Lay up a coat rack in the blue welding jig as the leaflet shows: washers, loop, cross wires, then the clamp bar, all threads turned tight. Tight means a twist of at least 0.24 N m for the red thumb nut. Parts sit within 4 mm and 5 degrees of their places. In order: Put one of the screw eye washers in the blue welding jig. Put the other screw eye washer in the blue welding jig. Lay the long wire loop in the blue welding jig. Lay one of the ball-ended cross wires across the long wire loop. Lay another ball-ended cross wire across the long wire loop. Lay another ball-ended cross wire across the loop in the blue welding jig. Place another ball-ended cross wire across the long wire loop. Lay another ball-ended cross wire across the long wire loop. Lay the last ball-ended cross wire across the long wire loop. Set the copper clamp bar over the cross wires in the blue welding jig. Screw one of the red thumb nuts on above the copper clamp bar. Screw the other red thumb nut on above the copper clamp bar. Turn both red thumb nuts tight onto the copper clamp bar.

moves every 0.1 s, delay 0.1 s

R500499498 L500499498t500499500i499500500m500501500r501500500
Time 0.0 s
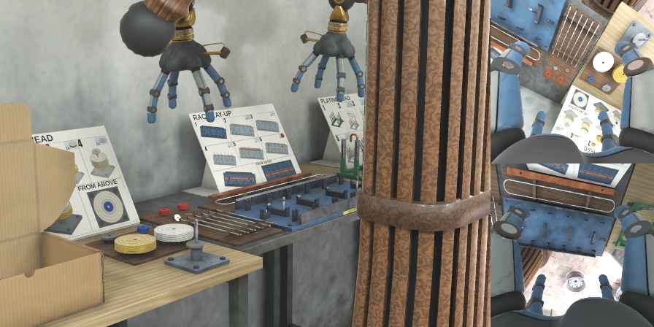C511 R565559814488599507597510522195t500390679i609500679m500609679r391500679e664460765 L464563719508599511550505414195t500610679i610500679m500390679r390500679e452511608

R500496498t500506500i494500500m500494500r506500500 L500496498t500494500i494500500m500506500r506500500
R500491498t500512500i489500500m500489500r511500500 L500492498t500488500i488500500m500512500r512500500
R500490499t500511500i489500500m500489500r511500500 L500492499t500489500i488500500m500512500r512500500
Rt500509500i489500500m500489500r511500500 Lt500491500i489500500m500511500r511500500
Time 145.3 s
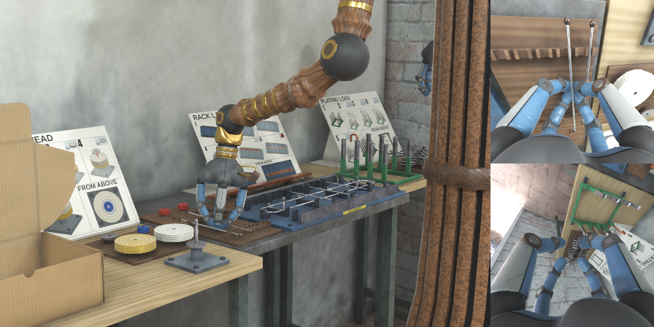C511 R661564860494595532471468590044t500468679i531500678m500531678r469500678e688535743 L481640714486598485505485401000t500511676i510500676m498492674r492498676e556527656

Lt500503502i504500503m502493504r495502503
Lt500499499i499500499m502500500r501501500
Lt500495498i494500497m501505498r505501498
Lt500493496i491500495m500510495r509500495
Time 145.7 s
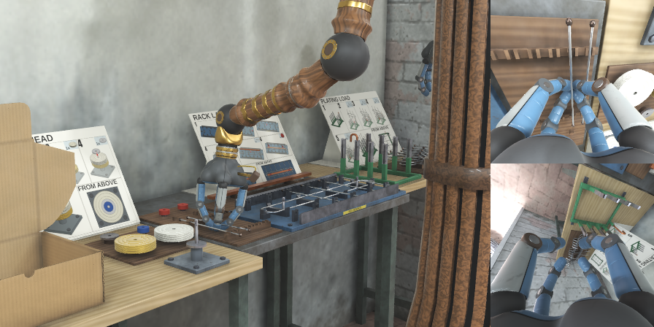C511 R661564860494595532471468590044t500468679i531500678m500531678r469500678e688535743 L481640714486598485505485401006t500513678i513500678m500487678r488500678e556527656

Lt500491495i487500493m500513493r513500492
Lt500501501i502500502m502497502r496502502
L501496500t500501501i501500501m503497501r498503501
L501491499t500499500i499500500m503499500r499503500
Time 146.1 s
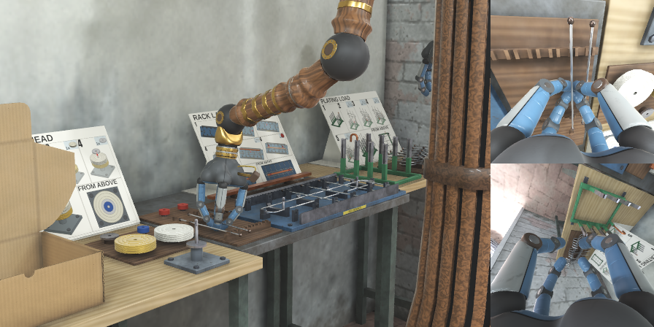C511 R661565860494595532471468590044t500468679i531500678m500531678r469500678e688535743 L481640714486598485505485401004t500512678i512500678m499489678r490499678e556527656

L502482500t500499500i500499500m502497501r497502501
L503473501m501498501
L510469509501500500500
L520470519501500499500
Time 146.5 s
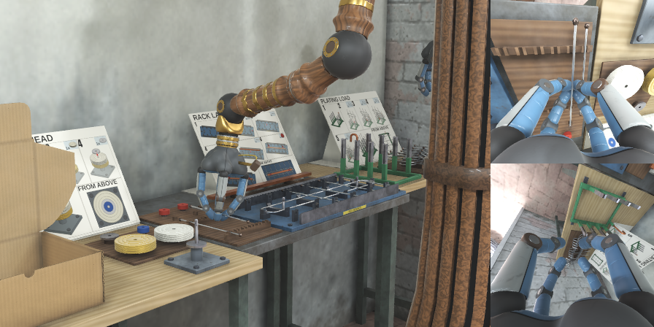C511 R661564860494595532471468590044t500468679i531500678m500531678r469500678e688535743 L482631714486598485505486401008t500513679i513500679m501486679r487500679e556526653

L528477529502500498500
L533486535503500497500r500501500
L536492537503500496500e504505510
L537494537503500496500e503505511
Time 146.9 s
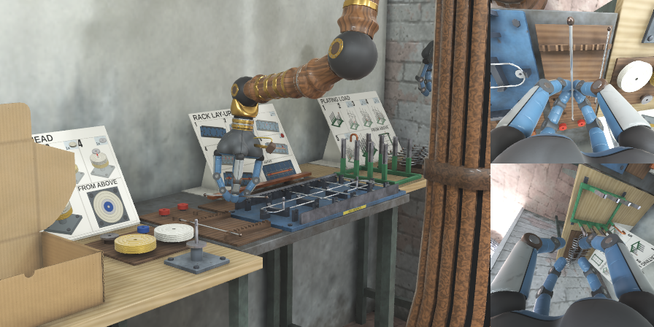C511 R661565860494595532471468590044t500468679i531500678m500531678r469500678e688535743 L494622727489599489505489401008t500513679i513499679m501486679r486501679e559526652

L537497537503500497500e504505513
L537498537503500497500e505506516
L536500537503500497500e505507517
L536502537503500497500e505507518
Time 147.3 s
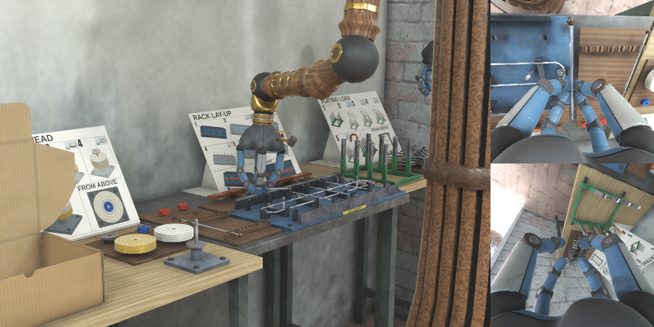C511 R661565860494595532471468590044t500468679i531500678m500531678r469500678e688535743 L511621744493600493505493400008t500513679i513499679m501486679r486501679e561528657

L536504537503500497500e505506519
L536505536504500497500
L534507534504500497500
L530509530503500497500
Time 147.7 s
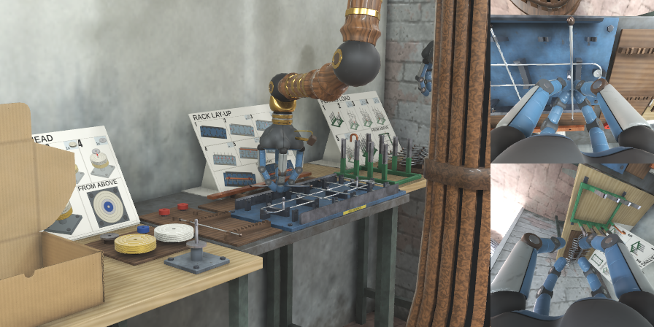C511 R661565860494595532471468590044t500468679i531500678m500531678r469500678e688535743 L527624760497600498505498400008t500513679i513499679m501486679r486501679e564531665

L521511520
L511512509501500499500
L503508502
hold
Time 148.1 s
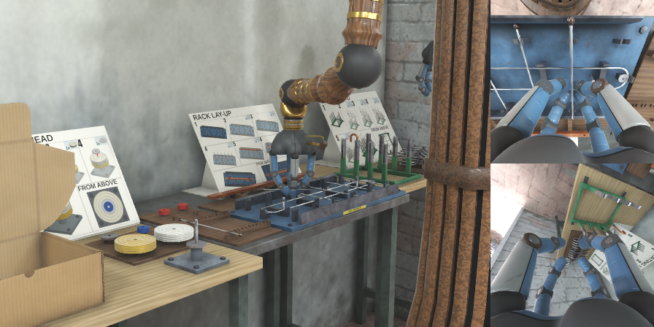C511 R661565860494595532471468590044t500468679i531500678m500531678r469500678e688535743 L534629767499600499505499400008t500513679i513499679m501486679r486501679e566532671

L500500499
hold
hold
L500503500500501500500
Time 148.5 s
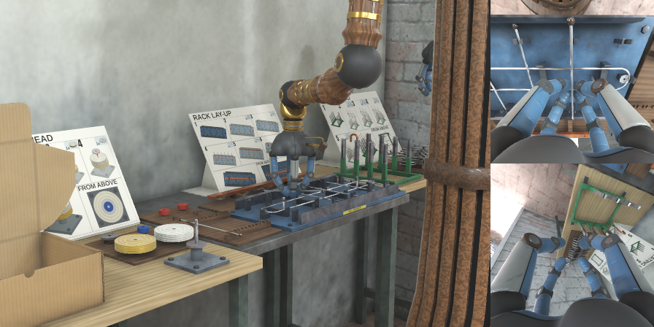C511 R661565860494595532471468590044t500468679i531500678m500531678r469500678e688535743 L534629767500600500505500400008t500513679i513499679m501486679r486501679e566533672

L499507500500502500500
L499509500
L500510500
L500509499
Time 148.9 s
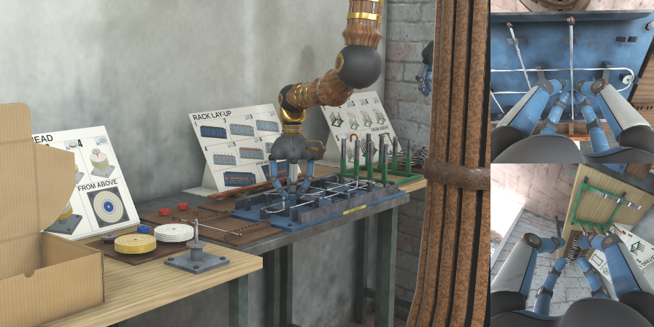C511 R661565860494595532471468590044t500468679i531500678m500531678r469500678e688535743 L534632768500600500503500400008t500513679i513499679m501486679r486501679e566533673

L500507499
L501504499
hold
hold
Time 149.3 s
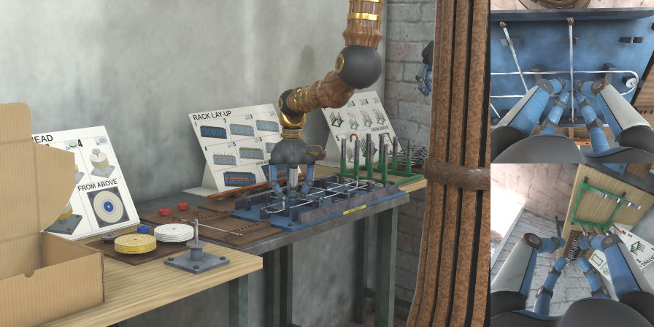C511 R661565860494595532471468590044t500468679i531500678m500531678r469500678e688535743 L534635768500600500503500400007t500513679i513499679m501486679r486501679e566533674

hold
L500498499t500506500i506500500m500494500r494501500
Lt500509500i509500500m500491500r491501500
L501497499m500490500r490500500
Lm499491501r492498501
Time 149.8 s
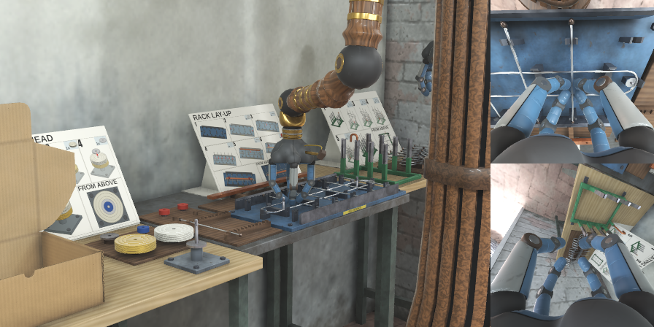C511 R661565860494595532471468590044t500468679i531500678m500531678r469500678e688535743 L534635768500600500503500400018t500519679i519499678m502482678r482502678e566533674

L500498499m498494501
L500497499r498498501
L500493499m498498502r499498501
L500487498m498500501
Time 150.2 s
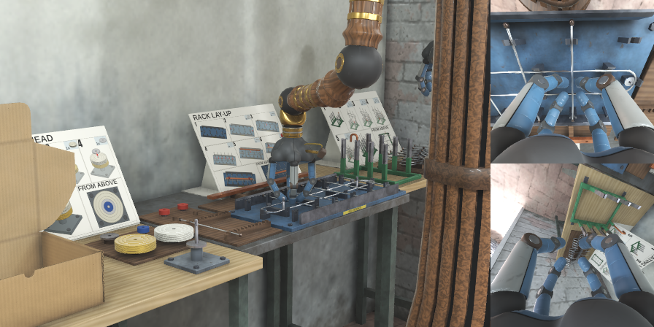C511 R661565860494595532471468590044t500468679i531500678m500531678r469500678e688535743 L534634768500600500503500400027t500522679i522499679m500475678r476500679e566533673

L495478492502500502500i500501500m500503500r502500500
L488474484504500504500e491492470
L478480473507500507500e489488458
L470489465508500510500e491484451
